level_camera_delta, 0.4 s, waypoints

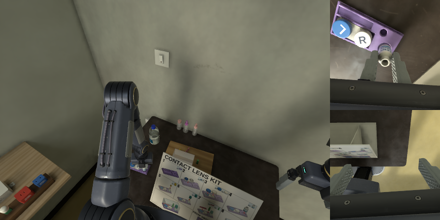R 401 469 140, 0 100 0, 91 0 -40, 110. L -122 826 392, 0 100 0, 100 0 4, 22. Base. Camera 1590, 0 69 72, 100 0 0

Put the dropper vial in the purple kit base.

R500500500 L500516500500500500492 B500500500
